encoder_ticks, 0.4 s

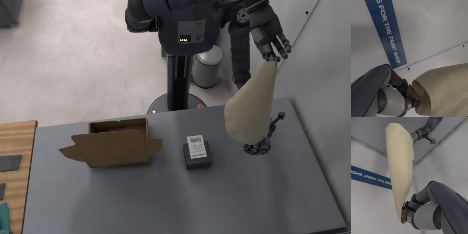R joints 135 0 -84 62 92 -75 -102, 576 114 705, 99 11 -7, -11 43 -90, 0, tips 19 44 125, 22 55 127, 6 43 124, -13 47 122, -27 49 109. L joints 22 8 3 75 124 -49 0, 636 152 297, 7 -88 47, -98 -14 -11, 0, tips 14 -39 125, 21 -49 125, 5 -49 125, -12 -47 121, -28 -49 110. Torso joints 799. Base. Camera 986 -214 1196, -49 9 -87, 14 99 3
3587,2046,1094,2758,3094,1195,888,0,19,44,125,22,55,127,6,43,124,-13,47,122,-27,49,109,2302,2139,2083,2906,3464,1487,2047,0,14,-39,125,21,-49,125,5,-49,125,-12,-47,121,-28,-49,110,799,0,0,2048

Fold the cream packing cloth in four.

3542,2162,1123,2884,3119,1238,1010,0,20,77,107,19,33,117,5,38,120,-13,47,122,-28,49,109,2268,2189,2087,2997,3481,1564,1948,0,20,-74,107,19,-28,115,5,-40,120,-12,-47,121,-28,-49,110,800,0,0,2048
